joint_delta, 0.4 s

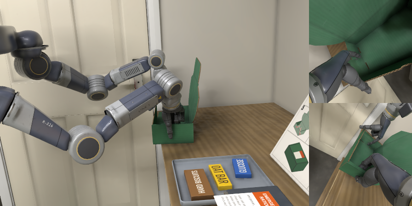R joints -22 56 -5 54 34 -86 -52, 555 117 857, 4 0 -100, 15 99 1, 5, tips 15 30 124, 23 49 125, 6 50 124, -10 43 54, -22 41 52. L joints 42 64 -54 70 41 -101 8, 546 340 864, -43 13 -89, -90 -4 43, 96, tips 15 14 122, 24 -105 124, 6 -107 125, -10 -40 66, -21 -39 60. Torso joints 504. Base. Camera 472 -860 1247, 3 96 -27, 100 -5 -6

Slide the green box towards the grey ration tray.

R506493509508506478515495t503532487i495484493m499488493r500500503l500500499 L488492497510494494519500t500497501i499501500m500500500l500500500 T499 B500500500
